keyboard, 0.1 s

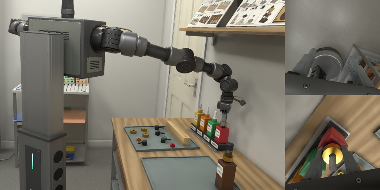R 476 444 1396, 0 100 0, -41 0 -91, 37. L -625 364 1936, 0 100 0, 96 0 28, 68. Base. Camera 598, 2 22 97, 100 -7 0

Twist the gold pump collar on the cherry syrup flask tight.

R> e12 x37
